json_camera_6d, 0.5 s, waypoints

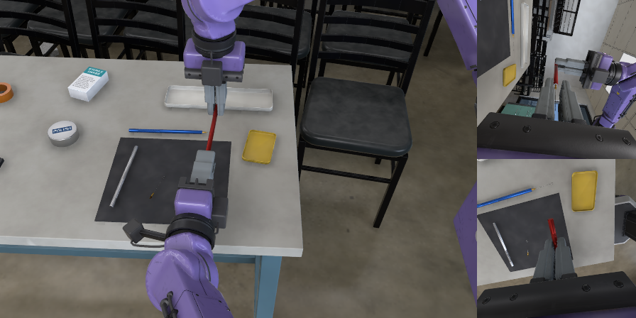R -40 -96 821, -1 69 73, 100 8 -6, 6. L -53 6 736, 10 -73 68, 2 -68 -73, 13. Camera 693, 1 -68 -73
{"right": {"position": [-0.040, -0.096, 0.821], "rotation": [0.098, -0.723, 0.684, 0.995, 0.079, -0.058], "gripper": 0.006}, "left": {"position": [-0.053, 0.006, 0.736], "rotation": [-0.995, -0.085, 0.050, 0.022, -0.683, -0.731], "gripper": 0.013}}

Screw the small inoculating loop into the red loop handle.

{"right": {"position": [-0.039, -0.096, 0.821], "rotation": [0.098, -0.723, 0.684, 0.995, 0.079, -0.058], "gripper": 0.000}, "left": {"position": [-0.053, 0.006, 0.737], "rotation": [-0.967, 0.093, 0.236, -0.234, -0.685, -0.690], "gripper": 0.000}}
